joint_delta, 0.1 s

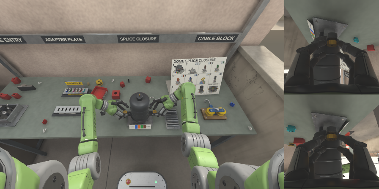R joints 7 7 36 54 100 -140 -135, 508 -79 906, -16 70 -70, -97 -23 0, 31, tips 18 -23 146, 18 23 147, -18 23 147, -18 -24 147. L joints 13 -13 47 66 86 -119 -132, 507 108 905, 16 -69 -70, 97 23 0, 31, tips 18 23 146, 18 -23 147, -18 -24 146, -18 24 147. Torso joints 761. Base. Head 0 52. Camera 108 0 1600, 61 0 -79, 0 -100 0

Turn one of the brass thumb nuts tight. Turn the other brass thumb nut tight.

R491501503501492492501499t500501500i500500500m500500500r500501500 L490492506512479510516499t500500500i500501500m500500501r500499500 B500500500
